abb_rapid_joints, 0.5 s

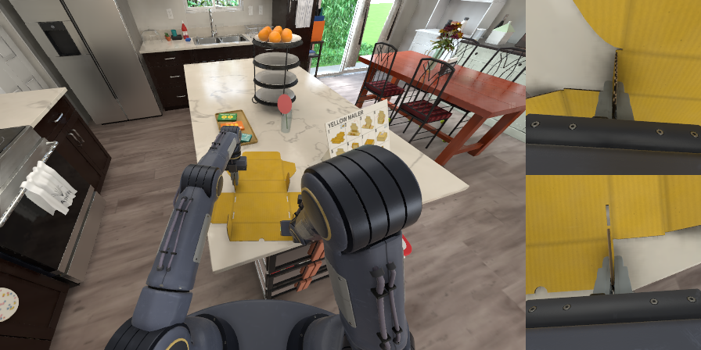R joints -59 44 -46 134 -12 -6 34, 407 -113 33, 47 1 -88, 0 -100 0, 3. L joints -13 78 -25 26 6 93 6, 636 124 36, -24 0 -97, 1 -100 0, 2. Torso joints 583. Base. Head 0 46. Camera 54 0 683, 70 0 -72, 0 -100 0
T_ROB_R: MoveAbsJ [-59.4,43.5,-46.4,133.8,-12.0,-6.1,34.1], vmax, fine, tool0;
T_ROB_R: g_MoveTo 2.6;
T_ROB_L: MoveAbsJ [-13.0,77.9,-25.2,26.3,6.3,93.4,6.2], vmax, fine, tool0;
T_ROB_L: g_MoveTo 2.5;
Set_torso [582.5];
Set_base [0.0,0.0,0.0];
Set_head [-0.1,45.8];

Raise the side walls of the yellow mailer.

T_ROB_R: MoveAbsJ [-38.2,36.8,-27.5,114.3,-9.1,31.9,22.4], vmax, fine, tool0;
T_ROB_R: g_MoveTo 0.2;
T_ROB_L: MoveAbsJ [-23.5,61.8,-30.0,61.8,7.0,60.0,4.8], vmax, fine, tool0;
T_ROB_L: g_MoveTo 0.0;
